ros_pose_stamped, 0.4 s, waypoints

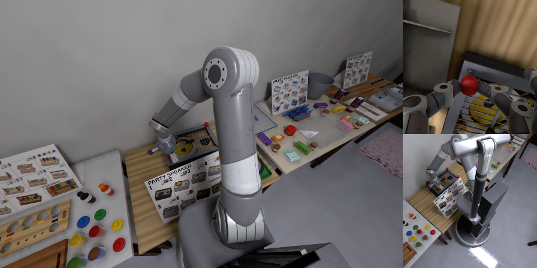R 483 158 213, 0 0 -100, 95 31 0, 24, tips 0 -26 176, 30 95 176, 0 21 178, -30 94 176. Base. Camera 13 132 942, 61 -21 -77, -32 -95 0
pose: {position: {x: 0.4833, y: 0.1583, z: 0.2127}, orientation: {x: -0.587, y: -0.810, z: -0.001, w: 0.001}}
gripper: {position: 0.0243}
thumb: {thumb_x: 0.0000, thumb_y: -0.0263, thumb_z: 0.1755}
index: {index_x: 0.0303, index_y: 0.0947, index_z: 0.1760}
middle: {middle_x: 0.0000, middle_y: 0.0213, middle_z: 0.1777}
ring: {ring_x: -0.0303, ring_y: 0.0942, ring_z: 0.1763}
base: {forward: 0.0000, left: 0.0000, turn_left: 0.000}

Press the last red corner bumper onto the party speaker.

pose: {position: {x: 0.4829, y: 0.1609, z: 0.2100}, orientation: {x: -0.587, y: -0.809, z: 0.005, w: 0.004}}
gripper: {position: 0.0099}
thumb: {thumb_x: 0.0000, thumb_y: -0.0172, thumb_z: 0.1729}
index: {index_x: 0.0303, index_y: 0.0954, index_z: 0.1759}
middle: {middle_x: 0.0000, middle_y: 0.0074, middle_z: 0.1728}
ring: {ring_x: -0.0303, ring_y: 0.0940, ring_z: 0.1764}
base: {forward: 0.0002, left: 0.0000, turn_left: -0.001}
